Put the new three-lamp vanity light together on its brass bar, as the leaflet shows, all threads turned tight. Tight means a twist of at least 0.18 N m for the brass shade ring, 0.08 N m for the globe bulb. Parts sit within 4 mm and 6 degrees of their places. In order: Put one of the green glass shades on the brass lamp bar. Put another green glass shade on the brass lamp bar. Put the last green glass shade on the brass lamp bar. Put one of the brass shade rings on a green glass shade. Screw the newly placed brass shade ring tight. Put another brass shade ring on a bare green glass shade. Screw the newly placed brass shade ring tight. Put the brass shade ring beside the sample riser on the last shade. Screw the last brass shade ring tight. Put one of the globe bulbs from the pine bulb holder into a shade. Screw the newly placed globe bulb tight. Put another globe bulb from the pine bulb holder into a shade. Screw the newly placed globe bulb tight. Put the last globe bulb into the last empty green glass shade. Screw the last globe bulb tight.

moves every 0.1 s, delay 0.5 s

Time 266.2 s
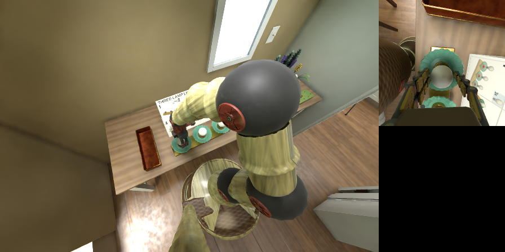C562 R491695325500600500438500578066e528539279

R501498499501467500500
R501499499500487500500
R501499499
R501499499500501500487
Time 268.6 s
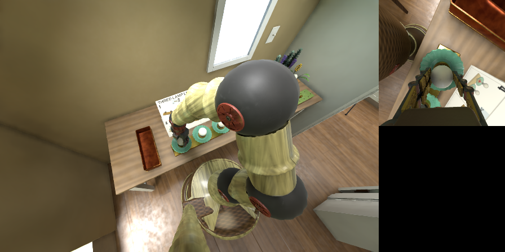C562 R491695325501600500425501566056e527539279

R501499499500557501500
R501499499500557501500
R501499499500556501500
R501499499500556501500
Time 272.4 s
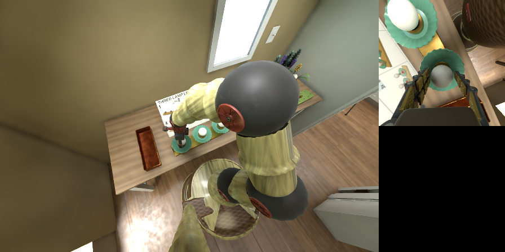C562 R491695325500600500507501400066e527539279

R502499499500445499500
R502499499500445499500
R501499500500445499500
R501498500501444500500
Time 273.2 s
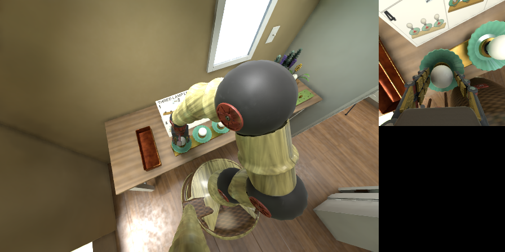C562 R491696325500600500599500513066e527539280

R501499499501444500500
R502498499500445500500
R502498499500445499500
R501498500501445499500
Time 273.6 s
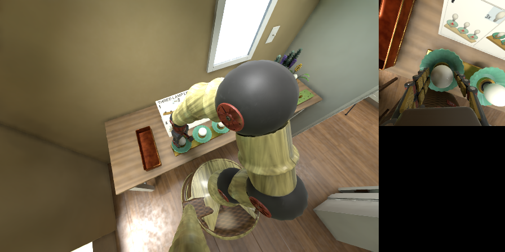C562 R491695325500600500559500581066e527539280

R500499499501457500500
R501499499500478500500
hold
hold
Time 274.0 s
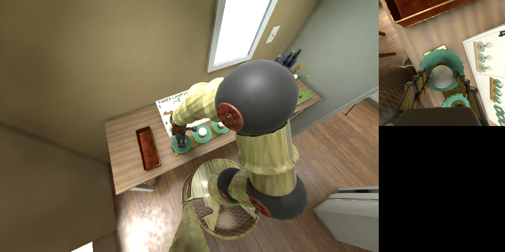C562 R491695325500600500482500598066e527539280

R501498499500500500487
hold
hold
hold
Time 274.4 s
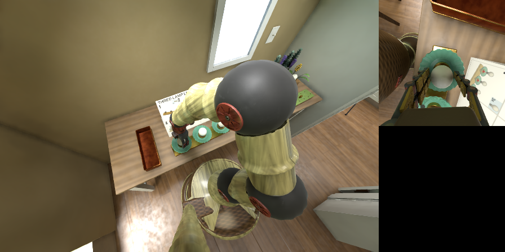C562 R491696325500600500437500577066e527539280

hold
hold
hold
R501499499500501501496
R501499499500513501500
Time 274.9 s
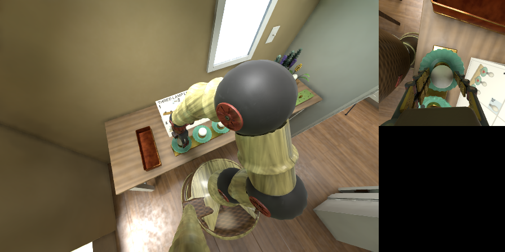C562 R491695325501600500436500577063e527539280

R501499500500533501500
R501499499500549500500
R501499499500554500500
R501499499500555501500
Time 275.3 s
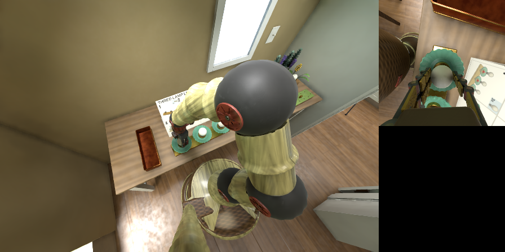C562 R491695325500600500437500577056e527539280

R502499499500555501500
R501499499500555501500
R501499499500555501500
R501499499500555501500
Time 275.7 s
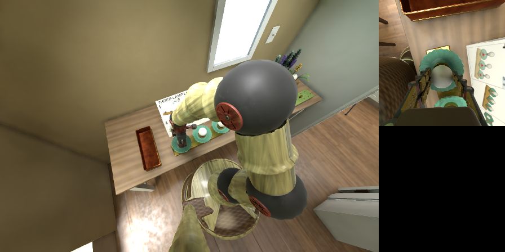C562 R491695325501600500483500599056e527539280

R501499499500555501500
R501499499499555501500
R501499500499556501500
R501499499500556502500
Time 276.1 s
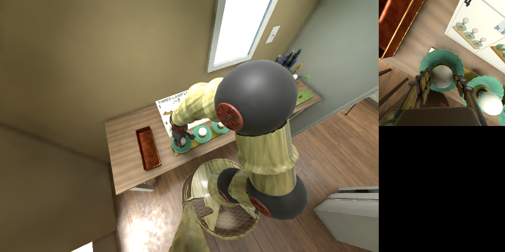C562 R491696325500600500560499580056e527539280

R501499499500555502500
R501499499500555502500
R501499500500555502500
R501499500501555501500
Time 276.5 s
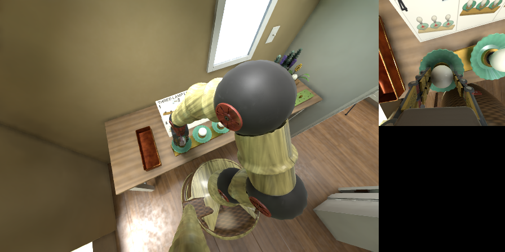C562 R491696325501600500599499512056e527539280

R501499499501555501500
R501499499501551501500
R501499500501543501500
R501499500501534501500
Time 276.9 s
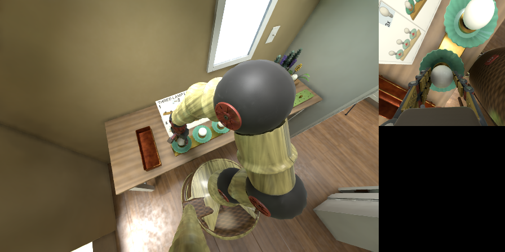C562 R491696325501600500577499436056e527539280

R501499500501525501500
R501499500501518500500
R501499499501514500500
R501499499501509500500
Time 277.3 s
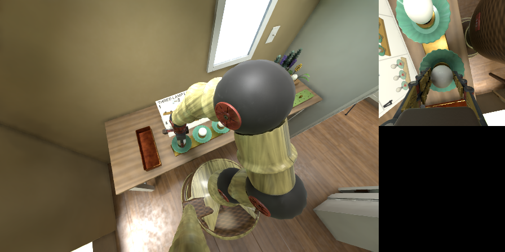C562 R491696325501600499512499401056e527539280

hold
hold
R501499500501500500510
hold
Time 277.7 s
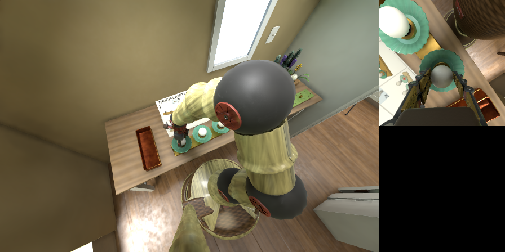C562 R491696325500600500478500403056e527539280

hold
hold
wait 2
R502496498
R502483498
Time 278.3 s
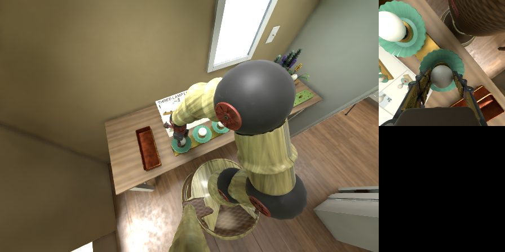C562 R491696325500600500472500404056e527539280

R502468499500500500513
R501455499
R501450499
R501451500
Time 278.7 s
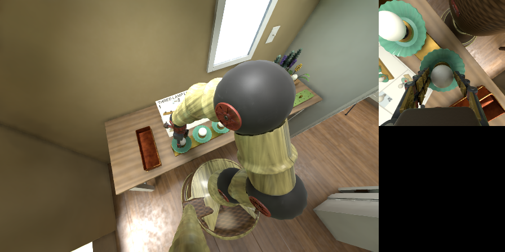C562 R491696325500600500472500404066e527539280

R501457500
R501465500
R501473500
R501484500
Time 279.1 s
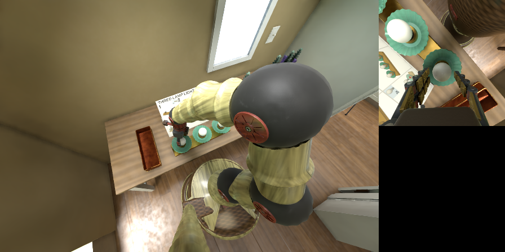C562 R491685325500600501472501404066e533535272

R501494499
hold
hold
hold
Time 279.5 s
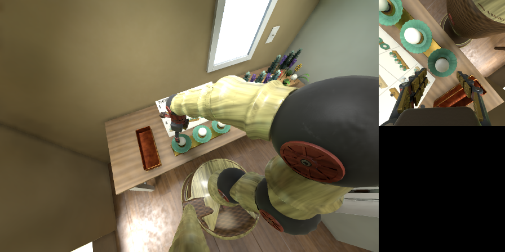C562 R491667325500600501472501404079e541531262

hold
R502498498
R503499498
hold
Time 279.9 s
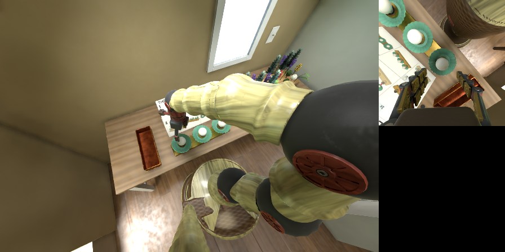C562 R490664325500600501472501404079e543531260

hold
hold
R501498499
hold
hold
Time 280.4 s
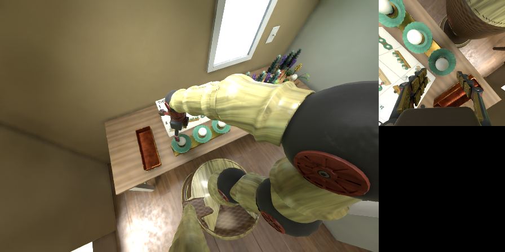C562 R491664325500600500472501404079e543531260

hold
hold
hold
hold
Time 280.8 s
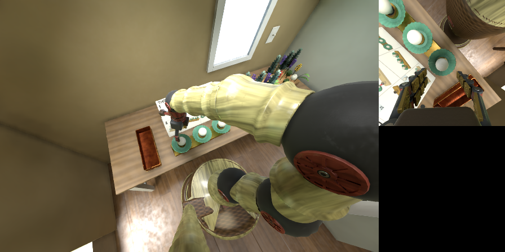C562 R491664325500600500472500404079e543531260

hold
hold
hold
hold
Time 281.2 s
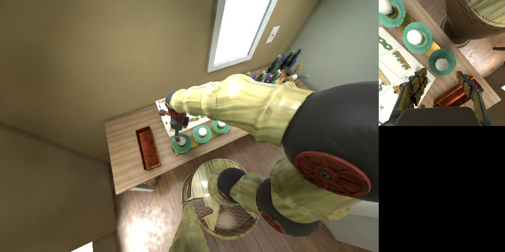C562 R491664325500600500472501404079e543531260

done
